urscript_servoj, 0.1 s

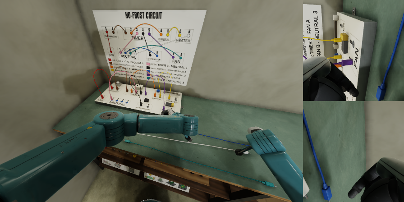R joints 6 40 -4 122 -11 -93 7, 415 -485 58, -14 -69 -71, 98 -20 0, 12, tips 15 28 124, 16 66 125, 6 43 74. L joints 71 -9 -90 73 13 -109 49, 511 -4 59, 14 69 -71, -98 19 0, 13, tips 15 -27 124, 15 -67 125, 6 -44 74. Torso joints 321. Base. Camera 146 8 524, 74 7 -66, 10 -100 0
servoj([0.0979, 0.6898, -0.0626, 2.1292, -0.1952, -1.6206, 0.1245]) # right
rq_move(223) # right
set_thumb([0.015, 0.028, 0.124]) # right
set_index([0.016, 0.066, 0.125]) # right
set_middle([0.006, 0.043, 0.074]) # right
servoj([1.2474, -0.1628, -1.5759, 1.2772, 0.2318, -1.8973, 0.8534]) # left
rq_move(219) # left
set_thumb([0.015, -0.027, 0.124]) # left
set_index([0.015, -0.067, 0.125]) # left
set_middle([0.006, -0.044, 0.074]) # left
set_torso([0.321])
set_base([0.000, 0.000, 0.0000])

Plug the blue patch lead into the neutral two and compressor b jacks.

servoj([0.0893, 0.6665, -0.0922, 2.0491, -0.2300, -1.5345, 0.1570]) # right
rq_move(234) # right
set_thumb([0.015, 0.031, 0.123]) # right
set_index([0.016, 0.062, 0.124]) # right
set_middle([0.006, 0.044, 0.074]) # right
servoj([1.2073, -0.1814, -1.6004, 1.1918, 0.2030, -1.8248, 0.8684]) # left
rq_move(230) # left
set_thumb([0.015, -0.030, 0.124]) # left
set_index([0.015, -0.064, 0.125]) # left
set_middle([0.006, -0.043, 0.074]) # left
set_base([0.000, 0.000, -0.0001])
